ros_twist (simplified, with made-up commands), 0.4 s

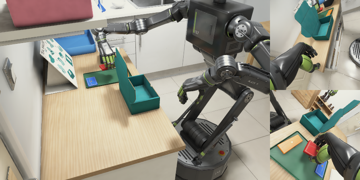R 523 -309 906, -1 -1 -100, -7 100 0, 50, tips 15 14 124, 21 78 125, 4 78 125, -13 78 122, -27 75 109. L 389 296 991, -1 0 -100, -56 83 0, 31, tips 15 -24 124, 21 -70 126, 4 -70 125, -12 -70 122, -27 -72 110. Base. Camera 919 864 1589, -35 -73 -59, -89 45 -3

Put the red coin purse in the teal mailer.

right_twist: {linear: {x: -0.113, y: 0.028, z: 0.043}, angular: {x: -0.01, y: -0.02, z: -0.58}}
right_gripper: {position: 0.035}
right_thumb: {thumb_x: 0.000, thumb_y: 0.000, thumb_z: 0.000}
right_index: {index_x: 0.000, index_y: 0.000, index_z: 0.000}
right_middle: {middle_x: 0.000, middle_y: 0.000, middle_z: 0.000}
right_ring: {ring_x: 0.000, ring_y: 0.000, ring_z: 0.000}
right_little: {little_x: 0.000, little_y: 0.000, little_z: 0.000}
left_twist: {linear: {x: 0.000, y: 0.000, z: 0.000}, angular: {x: 0.00, y: 0.00, z: 0.00}}
left_gripper: {position: 0.031}
left_thumb: {thumb_x: 0.000, thumb_y: 0.000, thumb_z: 0.000}
left_index: {index_x: 0.000, index_y: 0.000, index_z: 0.000}
left_middle: {middle_x: 0.000, middle_y: 0.000, middle_z: 0.000}
left_ring: {ring_x: 0.000, ring_y: 0.000, ring_z: 0.000}
left_little: {little_x: 0.000, little_y: 0.000, little_z: 0.000}
cmd_vel: {linear: {x: 0.000, y: 0.000}, angular: {z: 0.000}}
